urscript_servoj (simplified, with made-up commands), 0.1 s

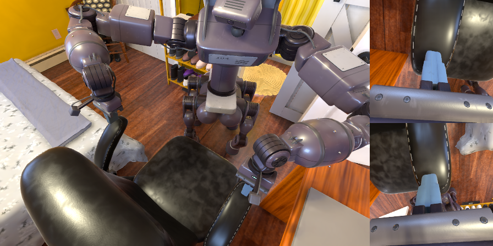R joints -1 105 43 118 -86 81 -113, 627 -420 880, 8 -4 -100, -47 -88 0, 0. L joints 112 57 -66 102 -110 79 -137, 783 74 802, 25 -13 -96, -46 -89 0, 0. Torso joints 45. Camera 1018 -78 1377, -63 -12 -77, -16 99 -1
right: servoj([-0.0127, 1.8403, 0.7580, 2.0601, -1.4962, 1.4114, -1.9720])
right: rq_move(255)
left: servoj([1.9498, 0.9977, -1.1491, 1.7718, -1.9165, 1.3842, -2.3946])
left: rq_move(255)
set_torso([0.045])

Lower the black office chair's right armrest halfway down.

right: servoj([-0.0353, 1.8488, 0.7163, 2.0705, -1.5245, 1.3501, -1.9562])
left: servoj([1.9556, 0.9994, -1.1452, 1.7723, -1.9109, 1.3894, -2.3954])
left: rq_move(253)
